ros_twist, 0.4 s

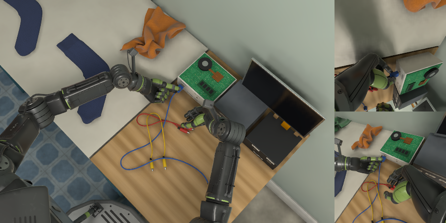R 565 32 97, -54 54 -65, 84 32 -43, 26, tips 15 26 124, 21 67 125, 4 67 126, -12 68 122, -28 70 109. L 642 152 37, 62 -78 -8, -3 -12 99, 0, tips 16 -35 124, 16 -56 126, 6 -45 63, -10 -43 56, -22 -42 51. Base. Camera 215 -218 1294, 26 25 -93, 70 -71 0

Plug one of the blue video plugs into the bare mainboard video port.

right_twist: {linear: {x: 0.000, y: 0.000, z: 0.000}, angular: {x: 0.00, y: 0.00, z: 0.00}}
right_gripper: {position: 0.026}
right_thumb: {thumb_x: 0.000, thumb_y: 0.000, thumb_z: 0.000}
right_index: {index_x: 0.000, index_y: 0.000, index_z: 0.000}
right_middle: {middle_x: 0.000, middle_y: 0.000, middle_z: 0.000}
right_ring: {ring_x: 0.000, ring_y: 0.000, ring_z: 0.000}
right_little: {little_x: 0.000, little_y: 0.000, little_z: 0.000}
left_twist: {linear: {x: 0.000, y: 0.000, z: 0.000}, angular: {x: 0.00, y: 0.00, z: 0.00}}
left_gripper: {position: 0.000}
left_thumb: {thumb_x: 0.005, thumb_y: -0.021, thumb_z: -0.012}
left_index: {index_x: 0.005, index_y: 0.020, index_z: -0.013}
left_middle: {middle_x: 0.000, middle_y: 0.000, middle_z: 0.000}
left_ring: {ring_x: 0.000, ring_y: 0.000, ring_z: 0.000}
left_little: {little_x: 0.000, little_y: 0.000, little_z: 0.000}
cmd_vel: {linear: {x: 0.000, y: 0.000}, angular: {z: 0.000}}
